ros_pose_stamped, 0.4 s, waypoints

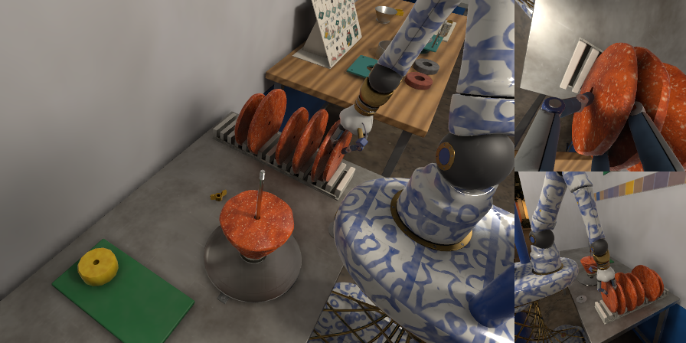R 324 -217 144, 21 0 -98, 98 -2 21, 4, tips 0 -18 146, 5 4 146, -5 4 146. Base. Camera 173 558 767, 33 -62 -71, -85 -53 7
pose: {position: {x: 0.3240, y: -0.2171, z: 0.1440}, orientation: {x: 0.710, y: 0.696, z: 0.077, w: 0.076}}
gripper: {position: 0.0044}
thumb: {thumb_x: 0.0000, thumb_y: -0.0182, thumb_z: 0.1458}
index: {index_x: 0.0055, index_y: 0.0036, index_z: 0.1459}
middle: {middle_x: -0.0047, middle_y: 0.0036, middle_z: 0.1461}
base: {forward: 0.0000, left: 0.0000, turn_left: 0.000}

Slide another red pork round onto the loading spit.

pose: {position: {x: 0.3240, y: -0.2171, z: 0.2140}, orientation: {x: 0.707, y: 0.700, z: 0.073, w: 0.072}}
gripper: {position: 0.0222}
thumb: {thumb_x: 0.0000, thumb_y: 0.0057, thumb_z: 0.1328}
index: {index_x: -0.0215, index_y: -0.0123, index_z: 0.1217}
middle: {middle_x: 0.0233, middle_y: -0.0133, middle_z: 0.1209}
base: {forward: 0.0001, left: -0.0001, turn_left: 0.000}
